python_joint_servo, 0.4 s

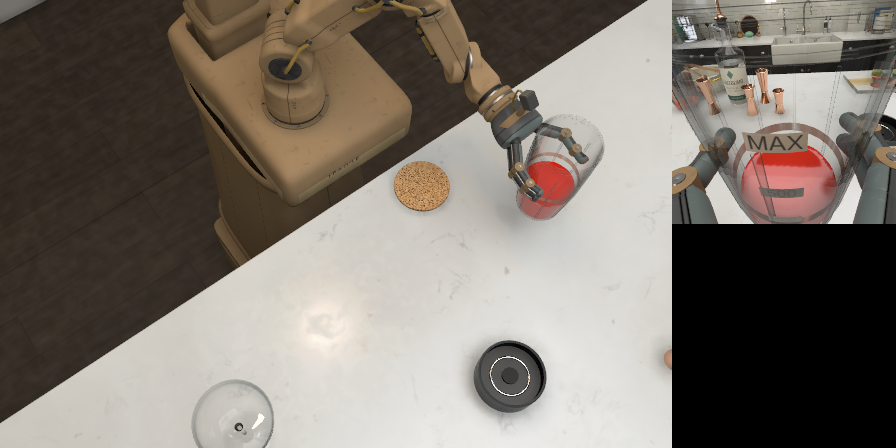R joints -48 34 120 74 -75 90, 469 210 191, 99 3 -15, 3 -100 0, 80, tips 0 -46 123, 10 49 124, -10 49 124. Torso joints 506. Camera 689 -340 1114, -34 23 -91, 58 81 -2
arm.servo_j([-0.829, 0.587, 2.087, 1.284, -1.311, 1.573])
arm.gripper.move(0.080)
arm.move_thumb(0.000, -0.046, 0.123)
arm.move_index(0.010, 0.049, 0.124)
arm.move_middle(-0.010, 0.049, 0.124)
torso.move(0.506)

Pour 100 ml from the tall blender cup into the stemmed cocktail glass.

arm.servo_j([-0.608, 0.393, 2.153, 1.186, -1.157, 1.432])
arm.gripper.move(0.066)
arm.move_thumb(0.000, -0.009, 0.116)
arm.move_index(0.010, 0.018, 0.122)
arm.move_middle(-0.010, 0.018, 0.122)
